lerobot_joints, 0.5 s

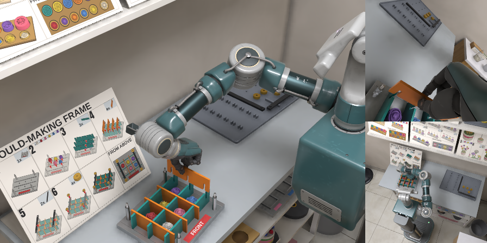R joints 105 -18 -107 73 108 -115 173, 422 150 124, -4 -7 -100, 4 -100 7, 0, tips 15 40 125, 16 56 125, 7 45 64, -10 42 58, -22 41 53. Torso joints 668. Base. Camera -220 868 1034, 53 -59 -61, -75 -66 -1
{"j1.pos": 104.8, "j2.pos": -18.3, "j3.pos": -107.3, "j4.pos": 72.9, "j5.pos": 108.2, "j6.pos": -115.1, "j7.pos": 172.7, "grip.pos": 0, "thumb_x.pos": 15.2, "thumb_y.pos": 40.5, "thumb_z.pos": 124.6, "index_x.pos": 16.0, "index_y.pos": 55.9, "index_z.pos": 125.4, "middle_x.pos": 6.6, "middle_y.pos": 45.0, "middle_z.pos": 64.2, "ring_x.pos": -10.2, "ring_y.pos": 41.6, "ring_z.pos": 58.0, "little_x.pos": -21.6, "little_y.pos": 41.1, "little_z.pos": 52.6, "t1.pos": 668.4, "forward.pos": 0.0, "left.pos": 0.0, "turn_left.pos": 0.0}

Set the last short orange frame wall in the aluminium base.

{"j1.pos": 103.2, "j2.pos": -18.0, "j3.pos": -108.3, "j4.pos": 73.8, "j5.pos": 107.1, "j6.pos": -113.5, "j7.pos": 172.9, "grip.pos": 0, "thumb_x.pos": 16.2, "thumb_y.pos": 48.1, "thumb_z.pos": 122.4, "index_x.pos": 17.4, "index_y.pos": 48.2, "index_z.pos": 123.3, "middle_x.pos": 6.6, "middle_y.pos": 45.0, "middle_z.pos": 64.0, "ring_x.pos": -10.0, "ring_y.pos": 41.5, "ring_z.pos": 58.2, "little_x.pos": -20.7, "little_y.pos": 40.2, "little_z.pos": 53.1, "t1.pos": 668.4, "forward.pos": -0.2, "left.pos": -0.2, "turn_left.pos": 0.0}
